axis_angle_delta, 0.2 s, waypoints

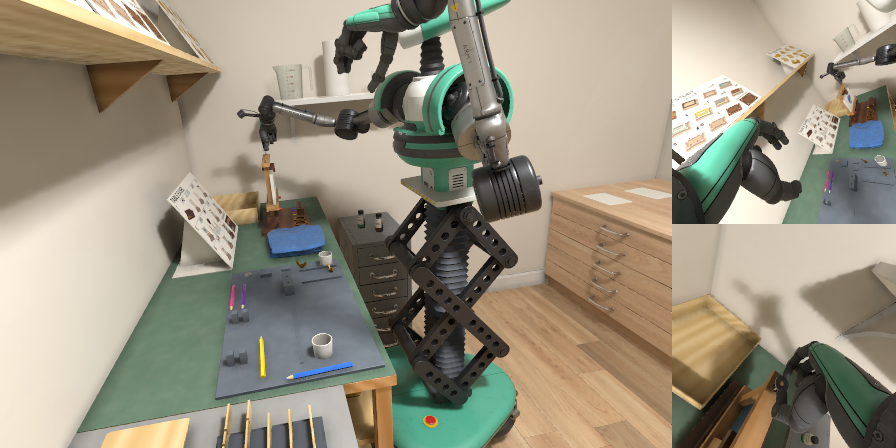R 480 -675 1061, 2 -1 -100, 6 -100 2, 9, tips 17 30 107, 18 63 109, 6 45 64, -10 43 58, -22 41 52. L 300 303 1326, 30 -40 -87, -51 71 -50, 57, tips 15 -11 124, 23 -83 126, 6 -82 126, -10 -40 66, -21 -39 59. Base. Camera 488 1039 1315, -16 -93 -34, -98 19 -8

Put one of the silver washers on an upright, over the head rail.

right position: -0.1 0.2 -0.4; rotation: -0.75 -0.66 -0.05 0.5; gripper: 0.0; thumb: 0.0 0.4 -0.2; index: 0.1 -0.5 -0.2; middle: 0.0 0.0 0.0; ring: 0.0 0.0 0.0; little: 0.1 -0.1 0.1
left position: 0.0 0.0 0.0; thumb: 0.0 -0.1 0.0; ring: 0.0 0.0 0.0; little: 0.0 0.0 0.0
base: 0.0 0.0 0.0
